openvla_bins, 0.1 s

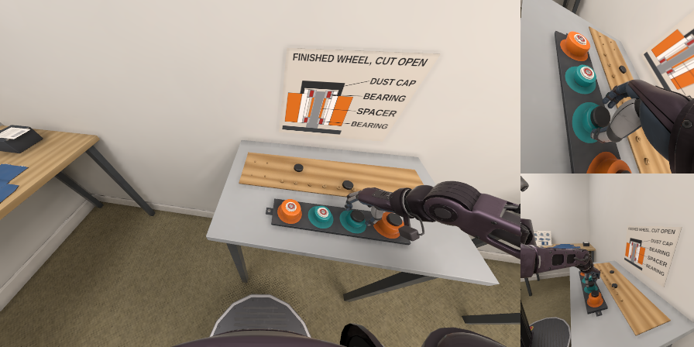R 280 115 495, 1 66 75, -57 -62 55, 48, tips 13 8 105, 21 68 106, 6 68 106, -9 35 49, -18 34 45. Base. Camera 1362, 0 -66 -75

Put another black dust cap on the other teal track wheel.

128 128 128 128 128 128 153 128 128 128 127 127 128 128 127 128 128 129 127 127 129 129 128 128 128
